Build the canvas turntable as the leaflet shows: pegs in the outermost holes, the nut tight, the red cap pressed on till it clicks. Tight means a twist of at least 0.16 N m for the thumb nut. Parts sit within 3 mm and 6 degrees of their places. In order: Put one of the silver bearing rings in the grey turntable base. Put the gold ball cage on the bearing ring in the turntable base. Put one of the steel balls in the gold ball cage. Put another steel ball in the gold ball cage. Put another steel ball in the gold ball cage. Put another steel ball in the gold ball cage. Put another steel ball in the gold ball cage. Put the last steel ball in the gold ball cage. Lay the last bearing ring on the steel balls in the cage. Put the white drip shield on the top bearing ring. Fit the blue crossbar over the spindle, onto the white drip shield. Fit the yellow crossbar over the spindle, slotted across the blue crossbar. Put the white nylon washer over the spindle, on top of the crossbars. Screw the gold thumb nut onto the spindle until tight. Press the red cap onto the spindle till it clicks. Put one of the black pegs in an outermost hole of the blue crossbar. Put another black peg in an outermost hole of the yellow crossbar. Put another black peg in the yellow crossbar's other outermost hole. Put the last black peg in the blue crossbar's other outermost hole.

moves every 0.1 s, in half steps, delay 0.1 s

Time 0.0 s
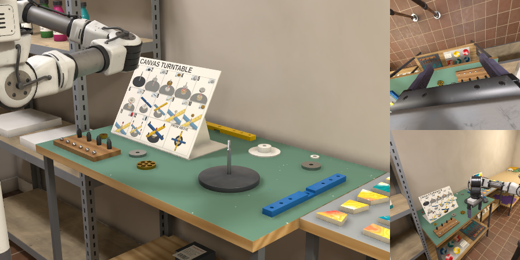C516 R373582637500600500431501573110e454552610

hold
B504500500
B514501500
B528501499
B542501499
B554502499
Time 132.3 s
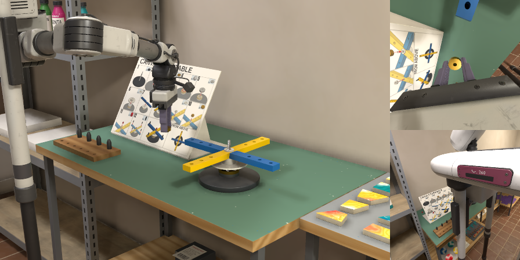C516 R481621660499600500476500403028e432540587

R588480405499490499500e487500491
R590480406499490499500e496504496
R589480407499490499500e503508500
R580482414499490499500e506506503
R571486424499492499500e512506508
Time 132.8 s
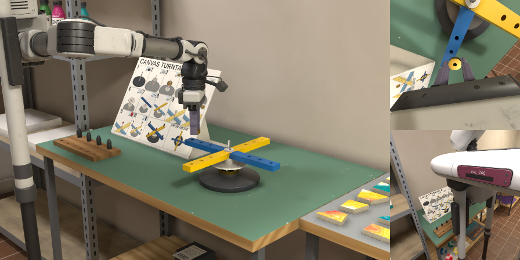C516 R503616636499600500485500401028e431541586

R558488439499494499500e513506509
R547490454500496500500e513508509
R532492467500496500500e512506508
R519496479e504500504
R509498490
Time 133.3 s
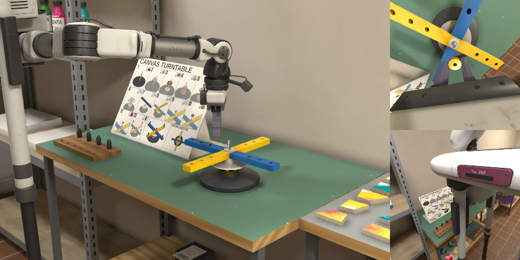C516 R515613623499600500490500401028e434542588

hold
hold
hold
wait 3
R516500501500500497500
R531502498
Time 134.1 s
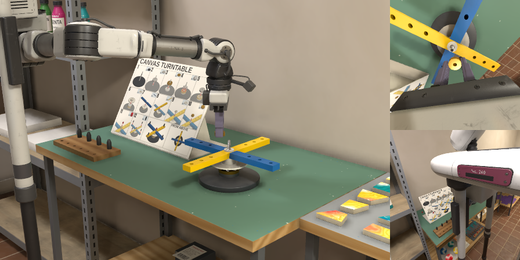C516 R516613622499600500490500401028e434542588

R535502500
R525504499
R514508499
R504514498
R501516499
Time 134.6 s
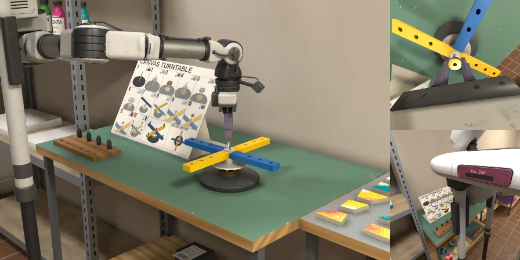C516 R522615622500600500490500401028e438545591

R500514500
R500510500
hold
hold
hold
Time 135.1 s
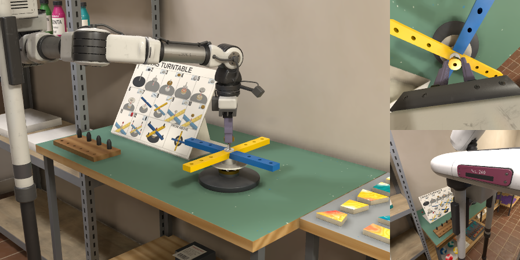C516 R522617622500600500490500401028e438546591

R500508500
R500518500
R500524500
R500518500500508500500e501502501
R500510500500546500500e499494501
R499504501501590499500e501492501
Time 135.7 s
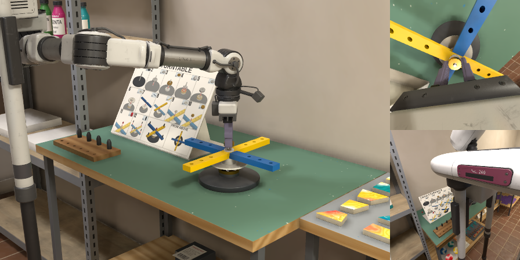C516 R522621622500600500485500401028e439547591

R499504501503616500500
R500504503503622500500e503492503
R501504501503622500500
R501504501503624500500e502488504
R500504500503624500500
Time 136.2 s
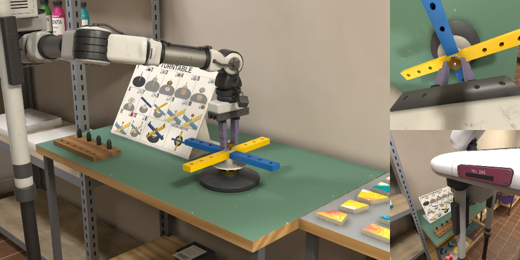C516 R522621622500600499409500458028e439545592

R500504500503622500500e500486503
R500504500504622498500
R500504500501622499500e500486503
R500504500501622499500
R500504500503622500500e503486505
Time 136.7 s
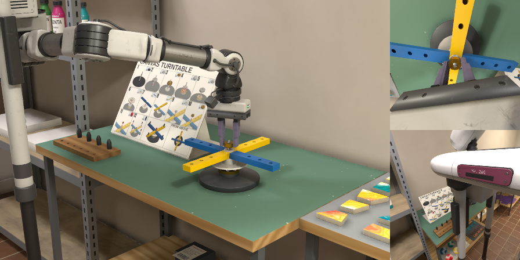C516 R523621622500600500419500558028e440542593

R500504500503622500500
R500504500503622500500e502480507
R500504500503622500500
R500504500503622500500
R500504500503622500500e502484507
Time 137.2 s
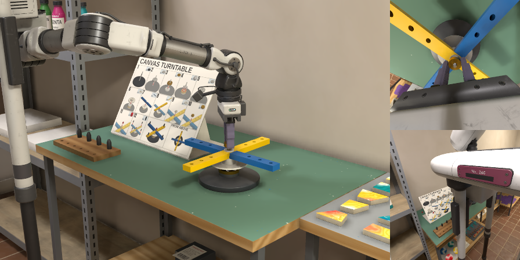C516 R523621622501600500510500599028e440538595

R499504499503622500500
R499504499503624500500e500478508
R499502499503624500500
R499502499503622500500e502478510
R500502500503622497500
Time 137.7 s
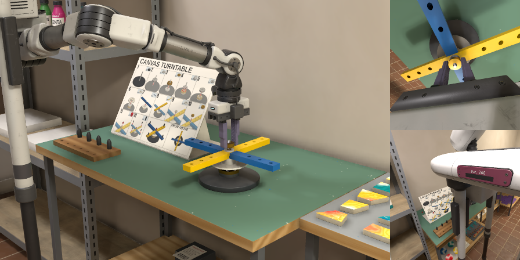C516 R522621622500600500592500540028e441533597

R500502500501622499500e496496499
R500502500501622499500
R500502500501622499500
R500502500501614499500e500482508
R500502500501576499500
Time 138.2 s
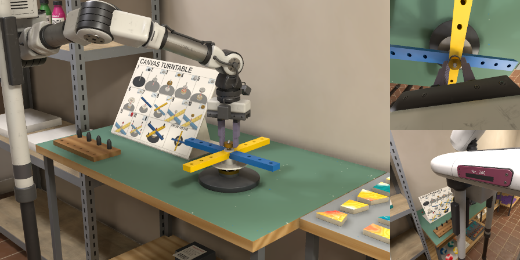C516 R522621622500600499580500440028e441531599

R500502500501532499500
hold
hold
R500502500500500500515
R500502500500500500511
hold
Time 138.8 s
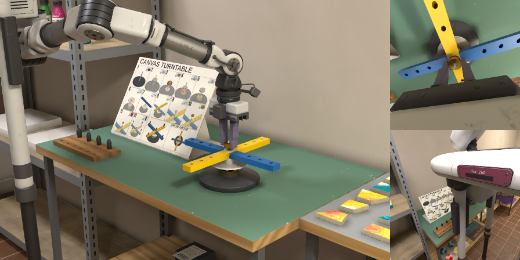C516 R522621622500600500563500423028e441530599

hold
hold
R500500500
R500500500500490500500
R500498500500450500500e498506496
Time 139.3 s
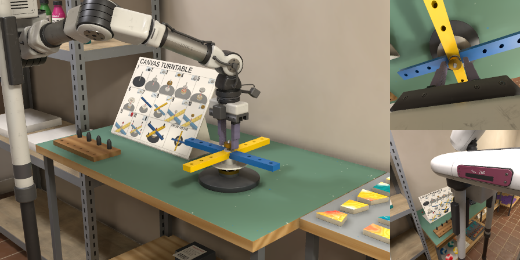C516 R522622622500600500565500424039e441530599

R501498501499406499500
R500498500499380499500e495516488
R500500500497374500500
R500500500499374501500
R501500501499374501500e498524490
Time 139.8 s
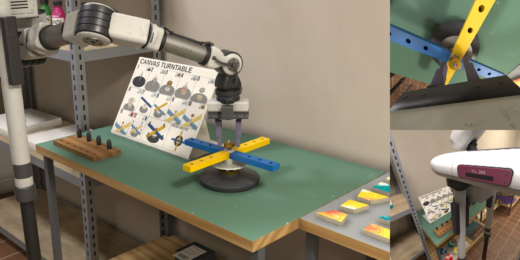C516 R522621622501600500600499509039e440535596

R501500499499374501500
R500500500499374499500e498514493
R499502499497374500500
R500500500497374500500e497514495
R500500500499374501500
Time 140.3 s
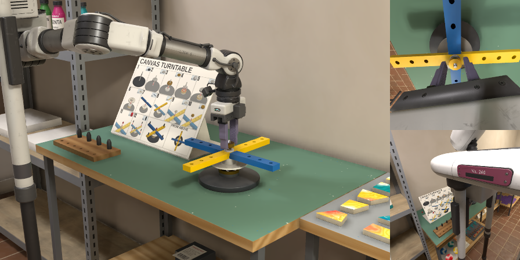C516 R522621622501600500538500592039e440539594

R500500500499374501500e498514496
R500500500499374499500
R500500503499374499500e497512495
R500502500497374500500
R500500500497374500500e501510499
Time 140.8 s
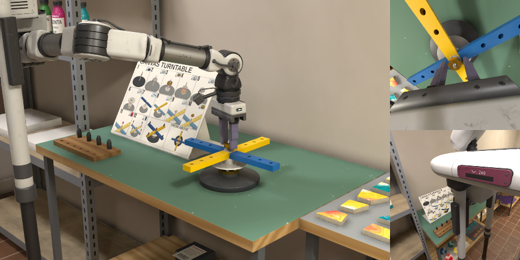C516 R522621622501600500436501577039e439543592

R500500500497374500500
R500500500499374501500e497510497
R500502500499374501500
R500500500497372500500e501510499
R500500500499372499500e496504496
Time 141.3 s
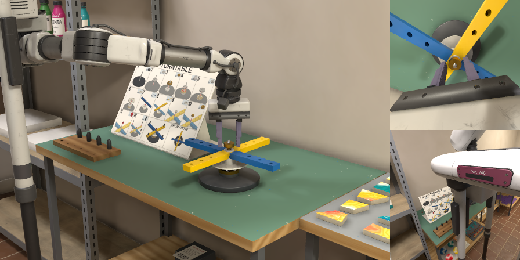C516 R522621622500600500402500478039e439547592

R500500500499374499500
R500500500497374500500e497508497
R500500500497382500500
R500500500499422501500
R500502500500468500500
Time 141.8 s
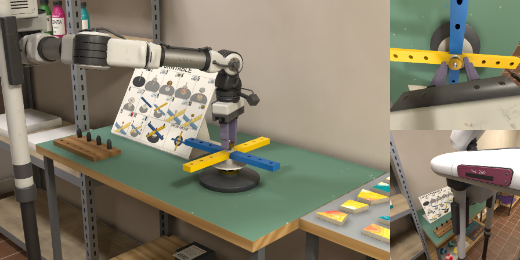C516 R522621622500600500463500407039e439549591

hold
hold
hold
R500500500500500500477
hold
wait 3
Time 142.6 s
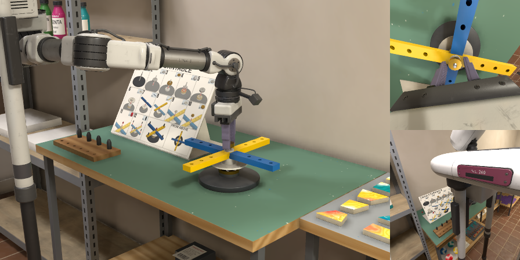C516 R522621622501600500466500406034e438549591

hold
hold
hold
R500500500500526500500e503494503
R500500500501572501500
R500500500503610500500e503490503
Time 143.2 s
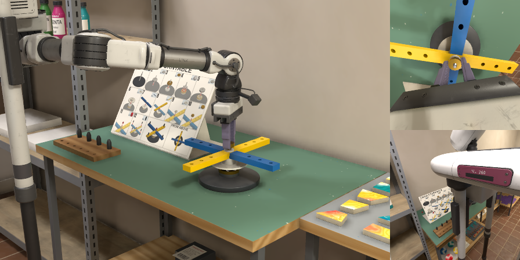C516 R522621622501600500447500415028e439548591

R500500500503624500500
R500500500503626500500e499486501
R500500500503626500500
R500500500501626499500e499486501
R500500500501626499500
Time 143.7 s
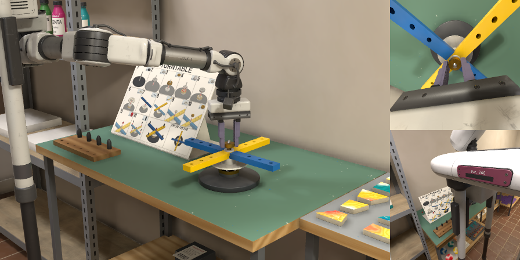C516 R522622622500600500400500506028e439546592

R500500500501628499500e499486501
R500500500503628497500
R499500499503626497500e499480501
R499500499503626500500
R499500499503626500500e502484504
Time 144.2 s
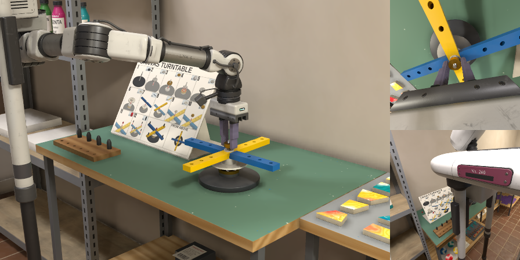C516 R523622622501600500460500592028e439542593

R499500499503626500500
R499500501503626500500e502480507
R499500501503628500500
R499498501503628500500
R499498501503626500500e500484506
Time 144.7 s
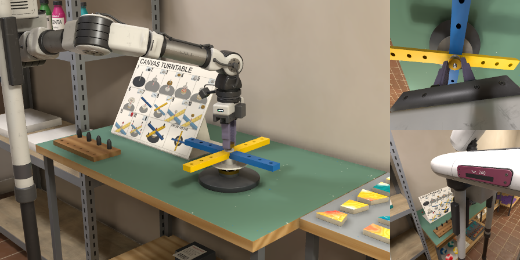C516 R523622622501600499554501584028e440539594

R500498500504626498500e502480507
R500498500504626498500
R500498500504626498500e500476508
R500498500503626497500
R500498500501626499500
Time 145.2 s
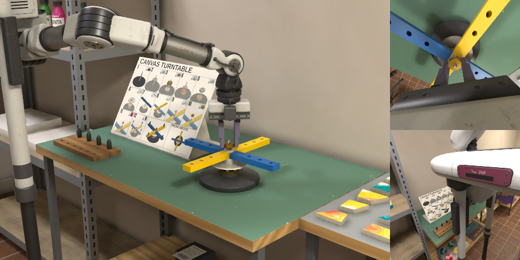C516 R522622622500600500600500491028e441535596

R500498500501626499500e503478511
R500498500501600499500
R500498500501554499500
hold
hold
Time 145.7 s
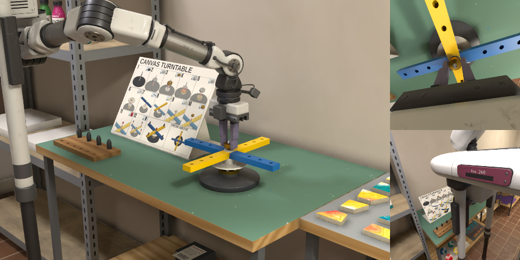C516 R522622622500600500565500424028e441531599

hold
hold
hold
R500496500
hold
hold
R501496499500502500514
R501496499500502500511
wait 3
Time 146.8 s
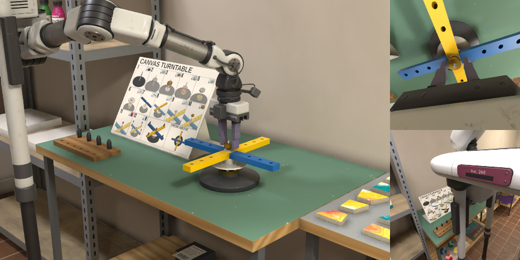C516 R522621622500600500564500423039e441530599

hold
R499502501500474500500
R499500501499426499500e498510493
R500500500499390499500
R500500500499376499500e497518489
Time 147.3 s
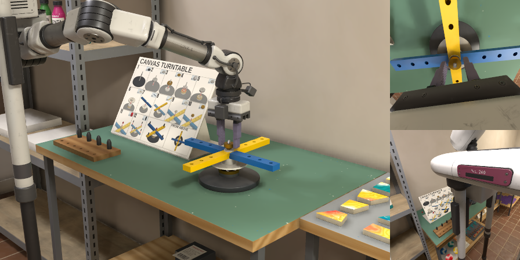C516 R522621622501600500590499456039e441532597

R500502500499374501500
R500500500497372500500e500520492
R500500500497374500500
R500500500497374500500e497518492
R500500500499374501500
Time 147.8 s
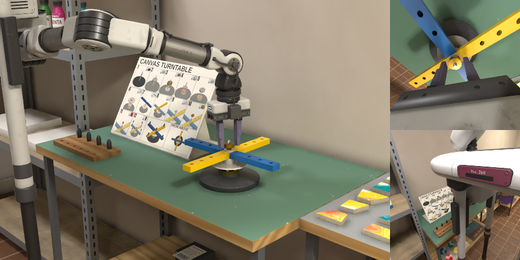C516 R522621622501600500580499559039e440538594

R500500500499374501500e500518494
R500500500499374501500
R500500500497374500500e498512496
R500502500499374499500
R499500501499374499500e497510495
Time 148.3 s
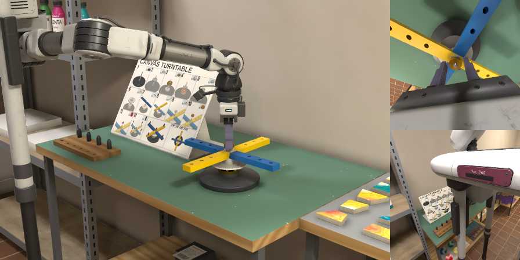C516 R522621622501600500496500600039e439541593

R500502500499374501500
R500500500497374500500e501510499
R500500500497374500500
R500500500497374500500e497506497
R500500500499374501500
